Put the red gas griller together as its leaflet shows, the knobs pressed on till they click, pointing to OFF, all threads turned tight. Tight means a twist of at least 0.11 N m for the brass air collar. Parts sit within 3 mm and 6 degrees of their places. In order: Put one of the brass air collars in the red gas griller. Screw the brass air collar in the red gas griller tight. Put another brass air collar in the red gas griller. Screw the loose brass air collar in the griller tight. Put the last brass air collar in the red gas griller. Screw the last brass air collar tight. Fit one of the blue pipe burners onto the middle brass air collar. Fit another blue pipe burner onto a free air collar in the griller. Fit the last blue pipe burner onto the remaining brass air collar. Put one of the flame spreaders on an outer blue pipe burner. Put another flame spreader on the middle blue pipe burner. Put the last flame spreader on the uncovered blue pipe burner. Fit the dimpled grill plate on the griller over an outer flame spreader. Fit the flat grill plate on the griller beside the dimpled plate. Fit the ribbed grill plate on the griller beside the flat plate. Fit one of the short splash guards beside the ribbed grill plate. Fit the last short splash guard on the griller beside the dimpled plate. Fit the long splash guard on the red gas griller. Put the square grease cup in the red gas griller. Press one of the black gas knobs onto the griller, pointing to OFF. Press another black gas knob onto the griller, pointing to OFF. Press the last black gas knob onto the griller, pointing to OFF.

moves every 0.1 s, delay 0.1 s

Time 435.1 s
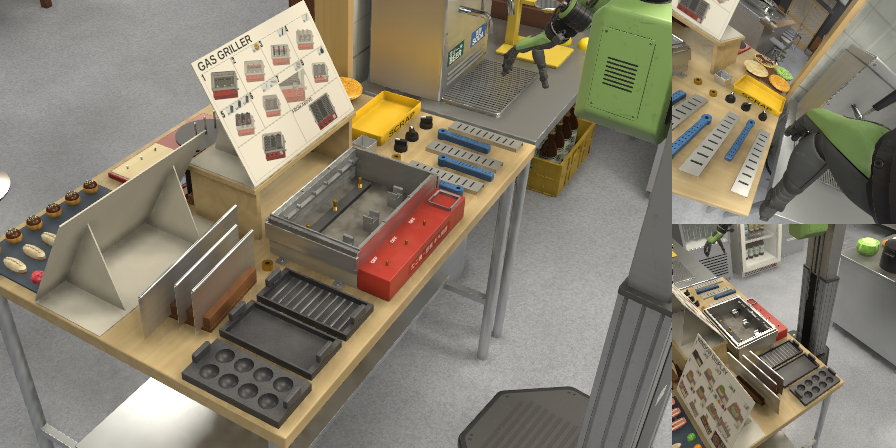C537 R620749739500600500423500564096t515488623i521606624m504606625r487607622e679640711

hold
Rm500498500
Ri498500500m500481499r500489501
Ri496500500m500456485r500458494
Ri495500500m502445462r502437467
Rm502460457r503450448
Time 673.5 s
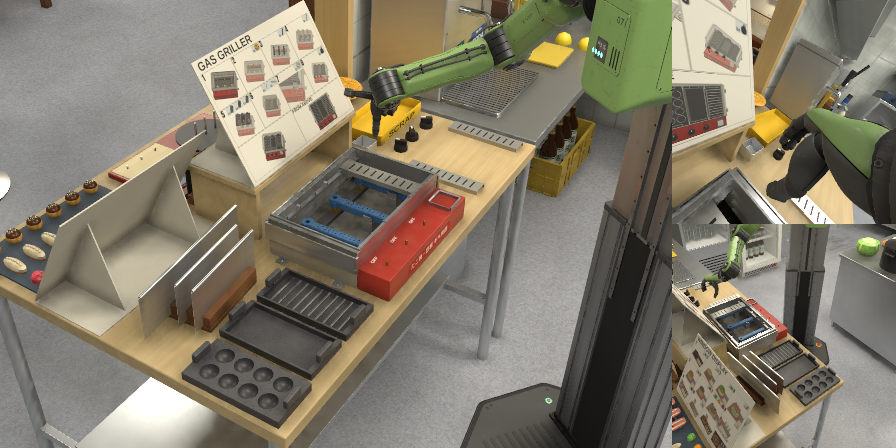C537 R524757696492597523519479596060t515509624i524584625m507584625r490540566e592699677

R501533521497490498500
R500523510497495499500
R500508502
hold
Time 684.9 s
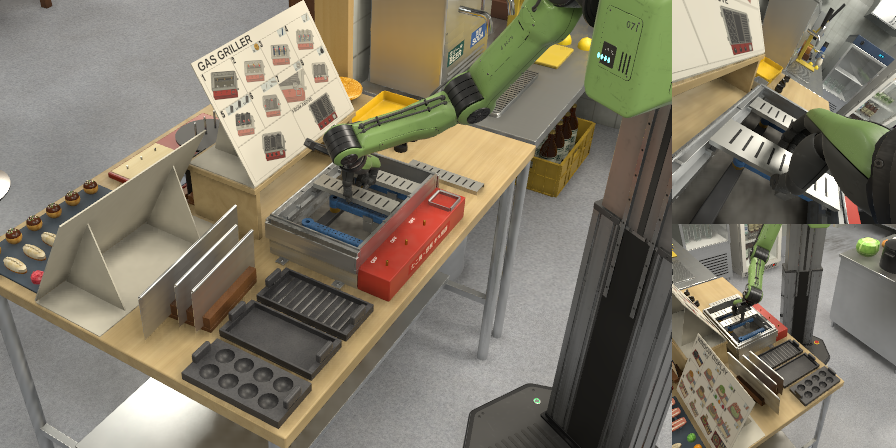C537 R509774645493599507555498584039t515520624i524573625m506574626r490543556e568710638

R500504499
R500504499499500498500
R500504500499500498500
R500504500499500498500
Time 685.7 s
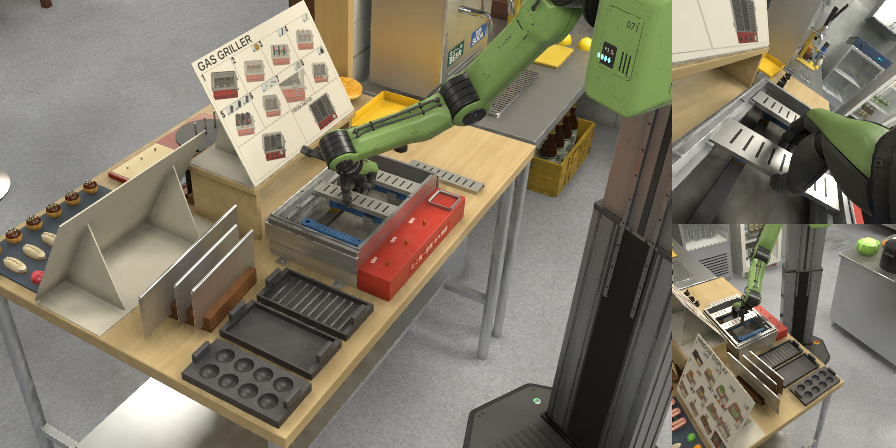C537 R509778645498600505555497584039t514520624i524573625m506574626r490543556e565709635

hold
R500500500
R500502500500501501500t501517496i499491498m500492497
Rt500506499i500497499m500497499
R501500500500500500500t500499500i500501500m500501500
Rt500498500i500502500m500502500
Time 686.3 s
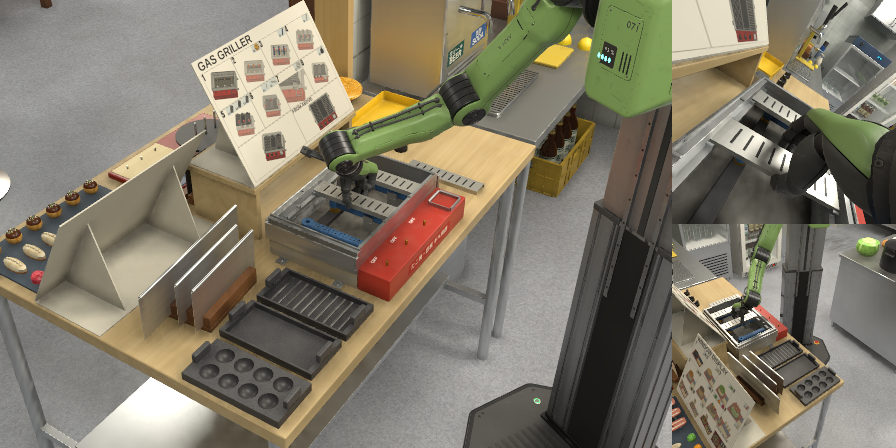C537 R509778645497600505555497583039t514520624i524574625m506574625r490543556e565709635

Rt500497500i500503500m500503500
R500500500t500496500i500504500m500504500
Rt501494500i500506500m500506500r500498504
Rr500499505
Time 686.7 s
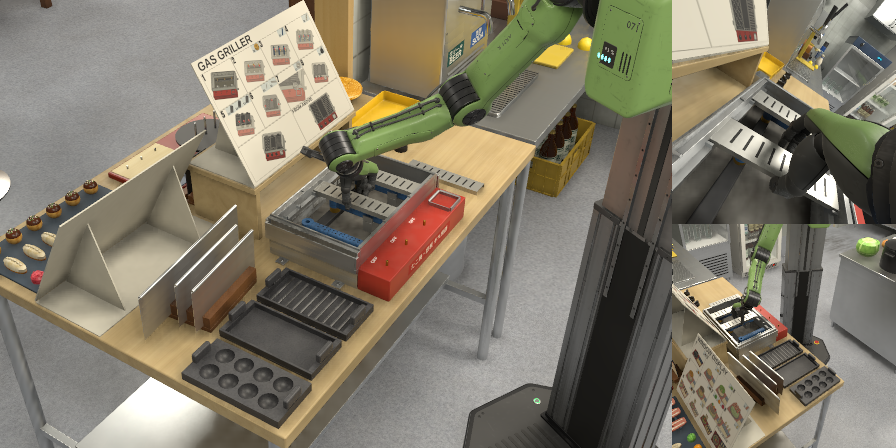C537 R509778645497600505555497583047t514516624i524577625m506578626r490543556e565709635

Rr500499505
Rt500499500r500499505
R501498500r500499505
R506489504502498500500r500499504
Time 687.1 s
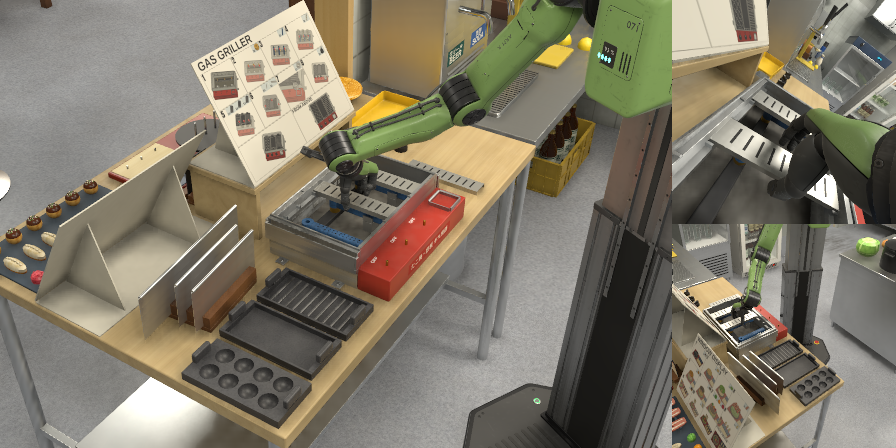C537 R509778645497600505555497583056t515511624i524582625m506582626r490541562e565709635

R512480508503494499500t500498500i500503500m500502500
R519480514503489500500
R525486519503486500500
R531491522504484499500
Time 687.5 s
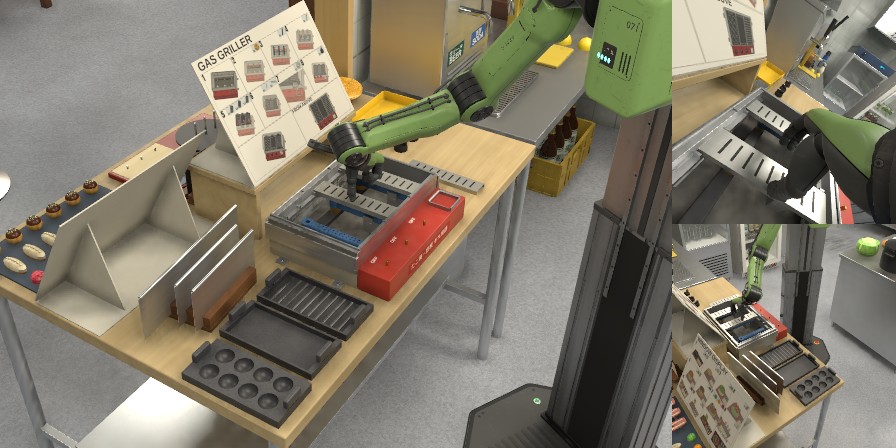C537 R512773647497600508550495586058t515510624i524583625m506583626r490540566e572711642

R532493522504483497500
R530493521503483497500
R526493518503484497500
R516495511502490498500
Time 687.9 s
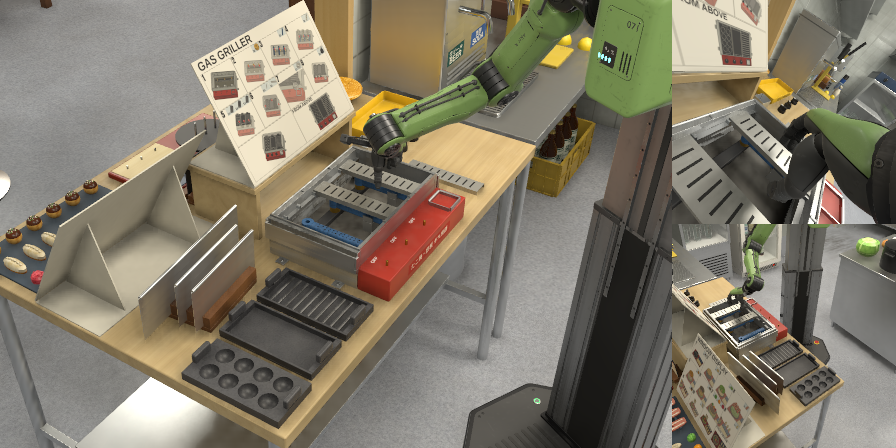C537 R526769657497599513525489596060t515510624i524584625m506584626r490540566e586709658

R506498504
hold
hold
B500500496
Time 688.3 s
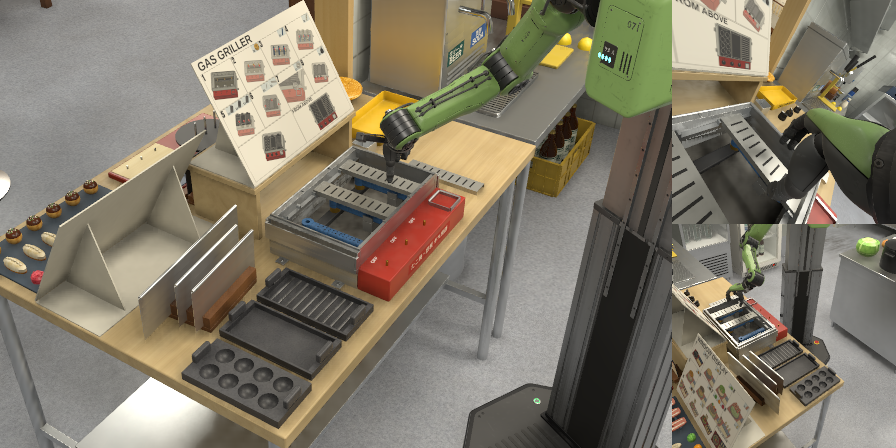C537 R531767660497599514516487598060t515510624i524584625m506584626r490540566e591707663

B500500485
B500500468
R501500501 B500500452
B500500439
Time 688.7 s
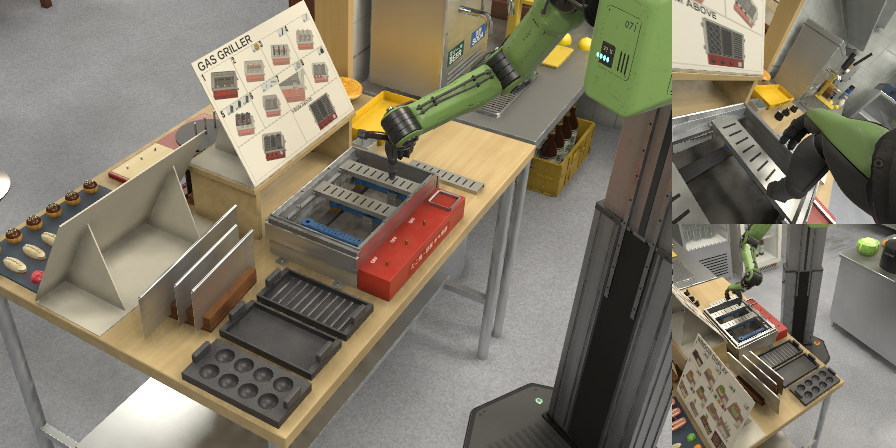C537 R534767665498599514520486597060t515510624i524584625m506584626r490540566e594707665

R501500501 B500500432
B500500429
R501500500 B500500431
B500500436
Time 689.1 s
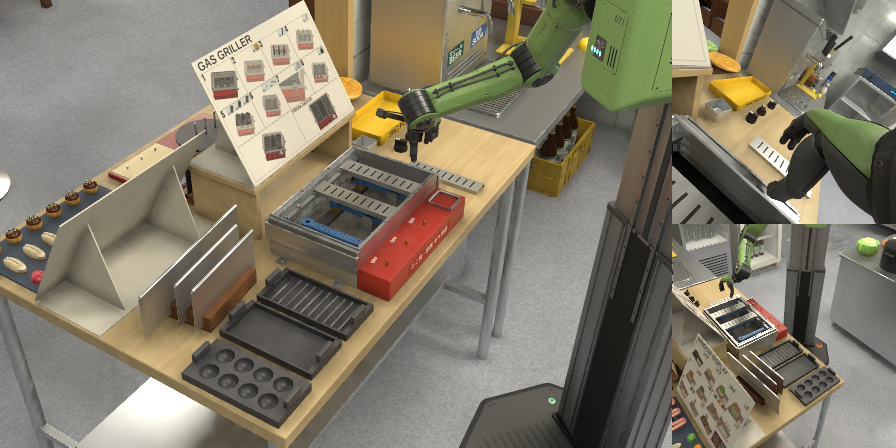C537 R551767685501599514538486591060t515510624i524584625m506584626r490540566e610707673

B500500447
B500500461
R499499499 B500500478
hold
